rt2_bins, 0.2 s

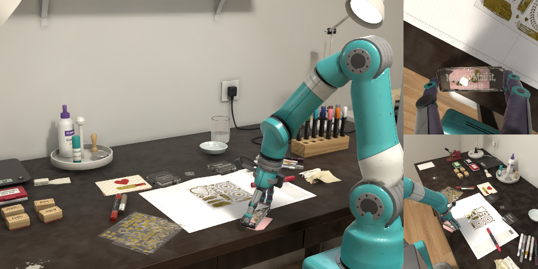R 173 -271 33, 11 -18 -98, -85 -52 0, 106, tips 0 -62 123, 10 60 124, -10 61 124. Camera 894 646 581, -50 -82 -29, -86 51 1

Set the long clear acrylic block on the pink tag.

0 127 129 124 128 128 128 31 128 128 128 128 128 128 128 128 128
